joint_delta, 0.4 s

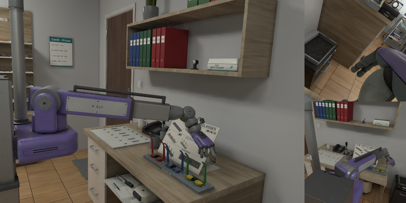R joints 21 84 155 -35 -66 82, 685 -337 190, 15 0 -99, -1 -100 0, 55, tips 15 12 122, 24 82 123, 7 82 123, -9 31 78, -18 32 70. Torso joints 706. Base. Camera -136 -1061 618, 55 82 -15, 83 -56 4

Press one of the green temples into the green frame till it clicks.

R506489501500515509499t500499500i500500500m500500500r500500499l500500501 B500500500
